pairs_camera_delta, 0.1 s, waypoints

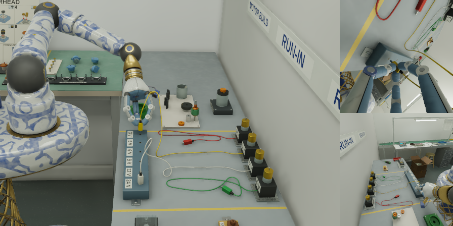R -96 30 1312, 15 93 -34, 20 -37 -91, 8, tips 0 -9 144, 11 6 145, -13 6 145. Base. Camera 734, 4 -88 -48

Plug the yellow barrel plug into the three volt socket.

position x=+0 y=+0 z=+0 rotation rx=+0.5 ry=+0.6 rz=-0.2 grip=-8 thumb thumb_x=+0 thumb_y=+3 thumb_z=-2 index index_x=-11 index_y=-2 index_z=-5 middle middle_x=+9 middle_y=-2 middle_z=-4
